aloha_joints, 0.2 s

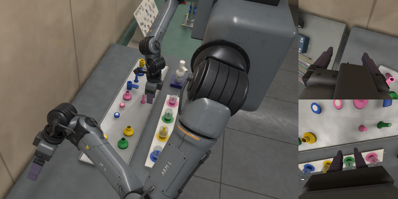R joints 68 53 -122 119 -50 -34 -32, 258 -255 110, 0 0 -100, -2 -100 0, 36. L joints 12 29 -34 106 32 -95 8, 502 298 221, 33 35 -88, 16 -94 -31, 94. Torso joints 651. Base. Camera 101 701 1010, 12 -72 -68, -96 -25 9
[0.205, 0.512, -0.595, 1.849, 0.562, -1.655, 0.146, 1.00, 1.183, 0.922, -2.123, 2.075, -0.865, -0.595, -0.551, 0.38, 0.651, 0.000, 0.000, 0.000]

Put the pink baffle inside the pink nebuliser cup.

[0.206, 0.513, -0.596, 1.849, 0.562, -1.656, 0.147, 1.00, 1.196, 0.987, -2.118, 1.969, -0.808, -0.498, -0.700, 0.38, 0.651, 0.000, 0.000, 0.000]
